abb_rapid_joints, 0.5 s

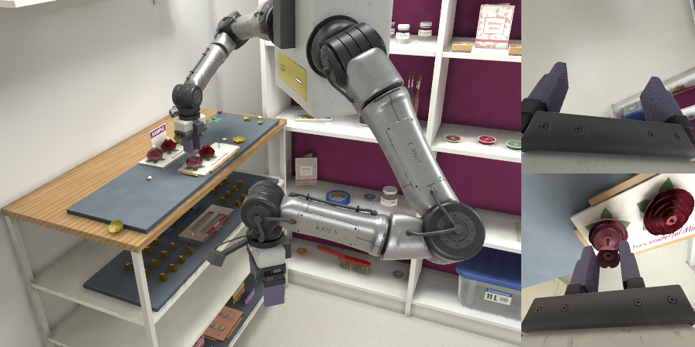R joints 23 79 -63 124 57 -66 -76, 302 -394 98, 0 0 -100, -81 -58 0, 28. L joints -22 44 1 133 42 -101 28, 267 363 112, 0 0 -100, 0 -100 0, 94. Torso joints 548. Base. Camera 462 1119 742, -22 -87 -45, -96 27 -4
T_ROB_R: MoveAbsJ [23.3,78.8,-62.5,124.0,57.0,-65.6,-76.2], vmax, fine, tool0;
T_ROB_R: g_MoveTo 28.1;
T_ROB_L: MoveAbsJ [-21.6,44.2,1.4,132.6,42.0,-101.0,27.9], vmax, fine, tool0;
T_ROB_L: g_MoveTo 94.0;
Set_torso [548.2];
Set_base [0.0,0.0,0.0];

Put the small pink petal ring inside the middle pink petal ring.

T_ROB_R: MoveAbsJ [22.2,77.0,-63.4,121.7,55.2,-64.3,-76.8], vmax, fine, tool0;
T_ROB_R: g_MoveTo 27.0;
